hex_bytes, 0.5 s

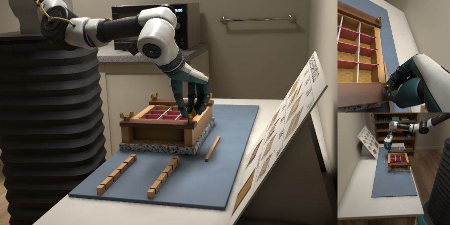R 39 268 1085, 4 100 5, 72 -6 70, 7, tips 15 34 125, 21 55 126, 4 56 126, -12 58 121, -28 51 109. Base. Camera 387, -1 24 97, 100 4 0

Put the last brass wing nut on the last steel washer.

7FD801850800800800FFF800800800800800800800800800800800800800800800800800800
